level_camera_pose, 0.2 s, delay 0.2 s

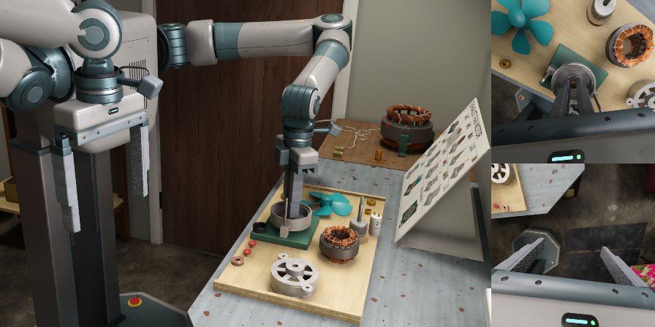R -194 371 703, 0 100 0, -54 0 -84, 128. L 127 566 1073, 0 100 0, 34 0 -94, 14. Base. Camera 635, 1 39 92, 100 -4 0
R452593426500600500446500416128 L532642518500600500534500406014 B500500500

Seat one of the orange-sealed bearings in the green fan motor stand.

R452593425500600500446500416128 L532648519499600500534500406014
